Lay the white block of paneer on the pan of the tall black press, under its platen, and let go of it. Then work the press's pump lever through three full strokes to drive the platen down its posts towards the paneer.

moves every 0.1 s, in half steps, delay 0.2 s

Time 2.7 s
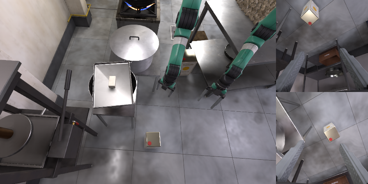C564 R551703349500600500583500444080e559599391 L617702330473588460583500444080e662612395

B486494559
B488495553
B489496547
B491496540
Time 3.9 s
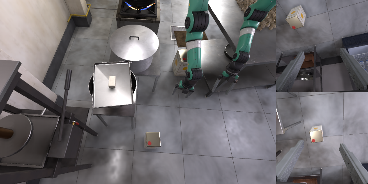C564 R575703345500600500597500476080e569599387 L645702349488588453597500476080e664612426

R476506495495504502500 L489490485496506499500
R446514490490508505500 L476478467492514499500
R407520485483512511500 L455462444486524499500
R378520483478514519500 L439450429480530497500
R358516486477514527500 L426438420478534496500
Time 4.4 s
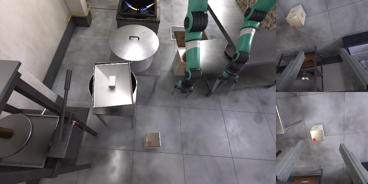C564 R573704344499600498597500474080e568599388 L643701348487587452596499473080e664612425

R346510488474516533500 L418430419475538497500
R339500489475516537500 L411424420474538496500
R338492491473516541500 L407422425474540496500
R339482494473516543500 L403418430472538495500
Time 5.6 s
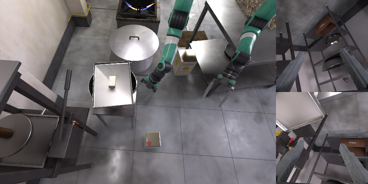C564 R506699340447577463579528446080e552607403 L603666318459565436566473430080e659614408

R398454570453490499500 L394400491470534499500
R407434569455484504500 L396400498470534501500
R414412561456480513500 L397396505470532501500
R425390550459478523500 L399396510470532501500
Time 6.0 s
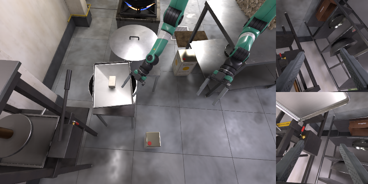C564 R487692347444562446578518440080e548610414 L586651315448555435552461424080e656614404

R430374543463476529500 L401394517470530501500
R437362540466474532500 L403394523469530503500
R445358543471470532500 L406392528469530503500
R454358551478464528500 L407394535469528503500
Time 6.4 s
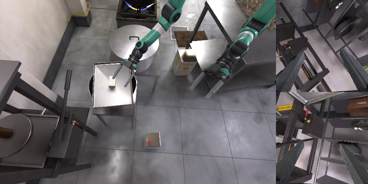C564 R474678355447544428583512446080e548612424 L570635316437545437539448424080e651613400

R464364561486460525500 L410392538469528503500
R470376576500456517500 L414392546468528505500
R476390589512456507500 L418390550468528505500
R479404603525460497500 L421390555467526507500
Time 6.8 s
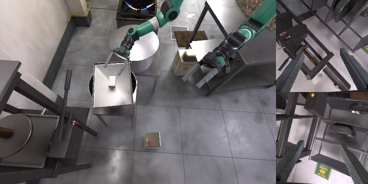C564 R467656362455526414589518459080e546612429 L556618321427534441528436428080e646612397

R477412614532468489500 L426390559467526507500
R477414620534478479500 L430390563469524507500
R477412620534488473500 L433390566469524507500
R480406612532498467500 L438392570469524507500
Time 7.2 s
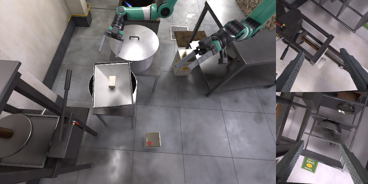C564 R463640377474533409596523481080e538610433 L543601329418522447520425437080e640610395

R484402601528504466500 L445396571469522507500
R487410583525506469500 L456410564473520509500
R493422564518506475500 L467428552480516507500
R496448537 L478454534487510506500
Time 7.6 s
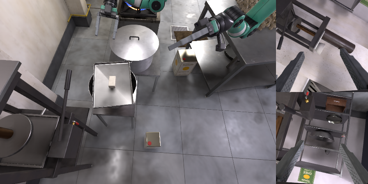C564 R460626395484551416599510488080e527605439 L533584340411511455516416448080e634608394

R497470518505502491500
hold
hold
hold
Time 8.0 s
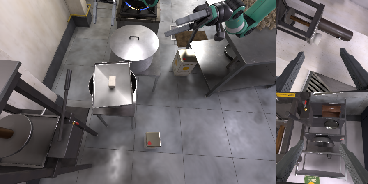C564 R459617403488559420599500485080e521601442 L529575346408504460515412455080e631607394

hold
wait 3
R500506500 L500506500
R500514500e503514499 L500512500e500514500
R500522500e502524501 L500522500e500524500
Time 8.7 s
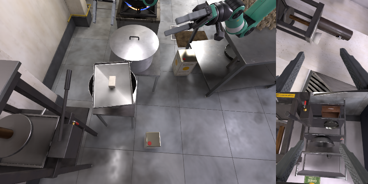C564 R459616403488560421599500485080e520600442 L529575346408504461516412455080e631607394

R500532500e500536500 L500532500e498534499
R500538500e500542500 L500538500e498542499
R500548500e500550500 L500548500e498550499
R500556500e502556501 L500556500e500556500
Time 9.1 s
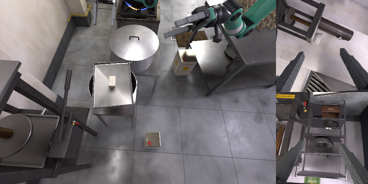C564 R459619403488560421599500485080e520603442 L529578346408504461516412455080e631610394

R500564500e503560499 L500564500e504560501
R500572500e505562498 L500572500e506562502
R500570500e504562500 L500570500e506562502
R500564500e503562499 L500564500e504560501
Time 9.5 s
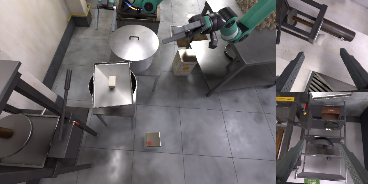C564 R459627403488560421599500485080e520611442 L529586346408504461516412455080e631618394

R500558500e502560501 L500560500e500558500
R500556500e500558500 L500558500e500558500
R500558500e500558500 L500558500e500558500
R500558500e502560501 L500558500e500558500
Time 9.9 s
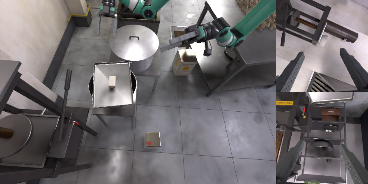C564 R459638403488560421599500485080e521621442 L529597346408504461516412455080e631627394

R500560500e503560499 L500560500e500560500
R500558500e500560500 L500558500e500560500
R500560500e502560501 L500560500e500560500
R500558500e500560500 L500558500e500558500
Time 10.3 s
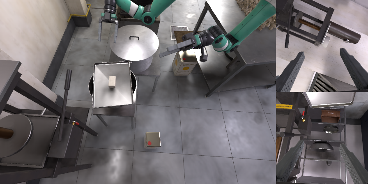C564 R459647403488560421599500485080e521630442 L529606346408504461516412455080e631636394

R500560500e503560499 L500560500e500558500
R500558500e502560501 L500558500e500558500
R500558500e500560500 L500558500e500558500
R500560500e502560501 L500560500e500560500
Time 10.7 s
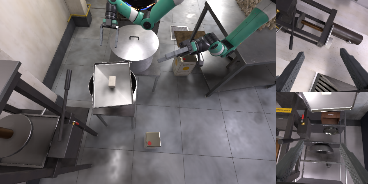C564 R459656403488560421599500485080e521639442 L529615346408504461516412455080e631645394

R500558500e500560500 L500558500e500560500
R500558500e500560500 L500558500e500560500
R500560500e500560500 L500560500e500560500
R500558500e500560500 L500558500e500560500
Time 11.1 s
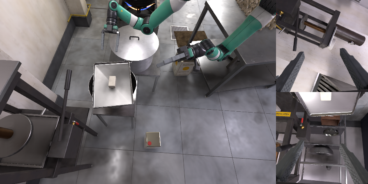C564 R459665403488560421599500485080e521648442 L529624346408504461516412455080e631655394

R500562500e502560501 L500562500e500560500
R500558500e500560500 L500560500e500560500
R500560500e502560501 L500560500e500560500
R500560500e502560501 L500560500e500560500
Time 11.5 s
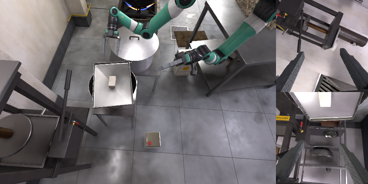C564 R459674403488560421599500485080e521658442 L529633346408504461516412455080e631664394

R500558500e500560500 L500558500e500558500
R500558500e500560500 L500558500e500558500
R500558500e500560500 L500558500e500558500
R500560500e502560501 L500560500e500560500
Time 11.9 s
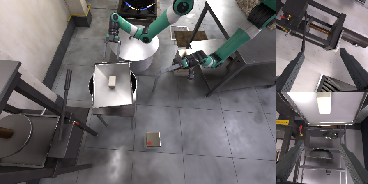C564 R459684403488560421599500485080e521667442 L529643346408504461516412455080e631673394

R500560500e500560500 L500558500e500560500
R500560500e500560500 L500560500e500560500
R500558500e500560500 L500558500e500560500
R500560500e500560500 L500560500e500560500
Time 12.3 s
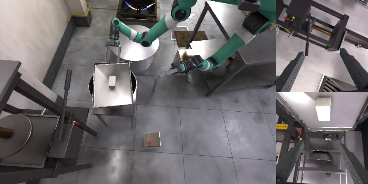C564 R459693403488560421599500485080e521676442 L529652346408504461516412455080e631682394

R500558500e500560500 L500560500e500560500
R500562500e502560501 L500562500e500560500
R500560500e502560501 L500560500e500560500
R500556500e500560500 L500556500e498558499
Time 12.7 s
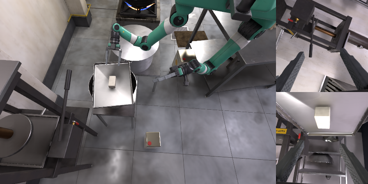C564 R459702403488560421599500485080e521685442 L529661346408504461516412455080e631692394

R500550500e497558501 L500550500e496556499
R500542500e497552501 L500540500e495550496
R500532500e497540501 L500532500e496540499
R500522500e500528500 L500522500e498526499
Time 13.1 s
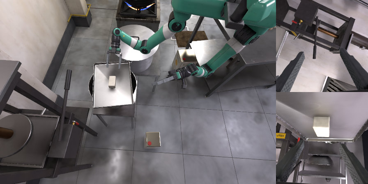C564 R459711403488560421599500485080e521694442 L529670346408504461516412455080e631701394

R500514500 L500514500
hold
hold
hold
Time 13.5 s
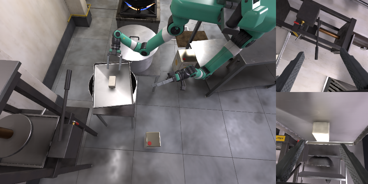C564 R459715403488560421599500485080e520700442 L529674346408504461516412455080e631706394

hold
R495510485500492500500
R490522470500484500500
R485536449500478500500
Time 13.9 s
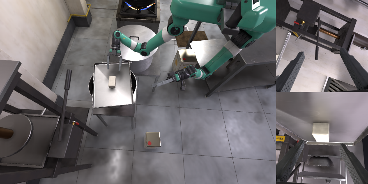C564 R459716403489560421599500486080e520700442 L529674346408504461516412455080e631706394

R484548436500476500500
R490556425500480500500
R494560422
R498554433
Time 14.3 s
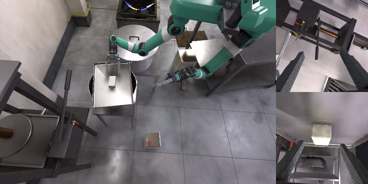C564 R457721395498559420600500497080e516697440 L529674346408504460516412455080e631706394

R499544446
R500530466
hold
hold
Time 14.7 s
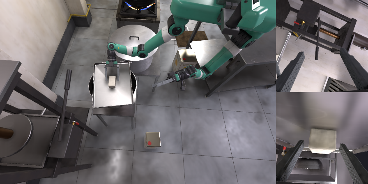C564 R457729385501559420600500501080e515697435 L529674346408504460516412455080e631706394

R501502498501500503460
hold
hold
R500500500500500500500
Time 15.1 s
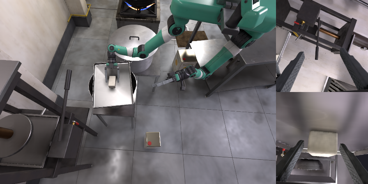C564 R457730384500560420600500501078e515697434 L529674346408504461516412455080e631706394

hold
hold
hold
hold
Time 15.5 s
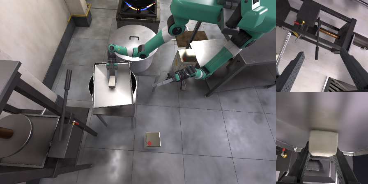C564 R457730384500560420600500501043e516697434 L529674346408504461516412455080e631706394

R500486500
R500470500500502500500
R497444501500506500500
R492424503500514500500
R489424506498522499500
R486432509498532499500
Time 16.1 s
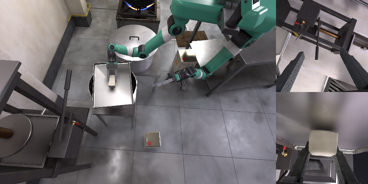C564 R457727384499560420600500500042e516697434 L529675346408504461516412455080e631706394

R485446511498538499500
R484456513498540499500
R485464511498536499500
R487472512498530499500
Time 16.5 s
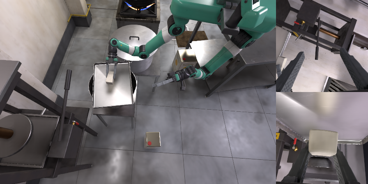C564 R455716385488560421599500485042e518699434 L529674346408504461516412455080e631706394

R491480507498520499500
hold
hold
hold
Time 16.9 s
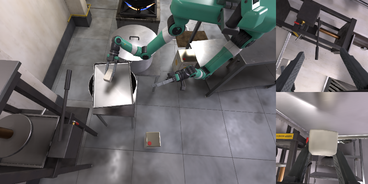C564 R453711387475560424595500468042e521701434 L529674346408504461516412455080e631706394

hold
hold
B503496500
B508490500
B514483500
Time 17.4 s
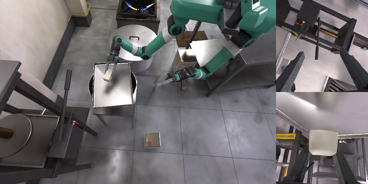C564 R452711387473560424594499466042e521701434 L529675346408504461516412455080e631706394

B519476501
B525469501
B529463501
B534457500
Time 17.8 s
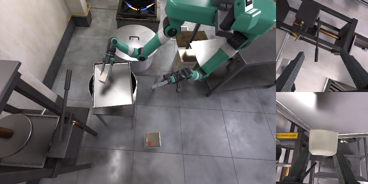C564 R443711383473560424594499466042e514701430 L520675342408504460516412455080e623706390

B537453501
B540450501
B542447501
B544445501
